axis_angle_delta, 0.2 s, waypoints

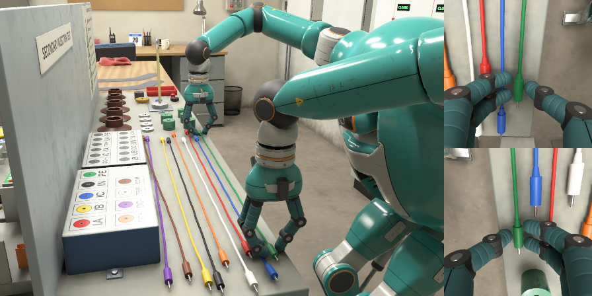R 457 -353 817, -2 0 -100, 100 1 -2, 12, tips 0 -15 146, 12 14 146, -12 14 146. L 455 279 817, -1 -1 -100, -100 0 1, 13, tips 0 16 146, 12 -15 146, -12 -14 146. Base. Camera 667 805 1189, -22 -91 -34, -97 23 1

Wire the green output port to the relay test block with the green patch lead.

right position: 0.0 0.0 -0.3; rotation: -0.13 0.99 -0.01 0.2; gripper: 1.5; thumb: 0.0 -0.1 0.0; index: 0.0 0.2 0.1; middle: 0.0 0.2 0.1
left position: -0.3 0.1 -0.1; rotation: 0.08 -1.00 0.00 6.6; gripper: 1.3; thumb: 0.0 0.0 0.0; index: 0.0 0.1 0.1; middle: 0.0 -0.1 0.0
base: 0.0 0.0 0.0
